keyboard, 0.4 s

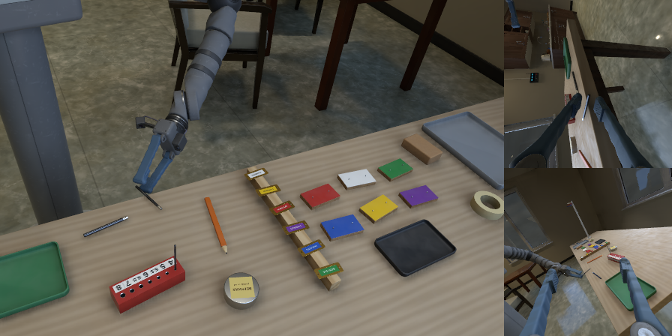R -548 507 498, 98 7 21, 18 28 -94, 124. L -183 742 745, -31 34 -89, 25 93 27, 26. Camera 1501, 7 66 74, 99 -11 0

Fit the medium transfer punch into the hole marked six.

L> a2 f5 s4 k10 q1 j9
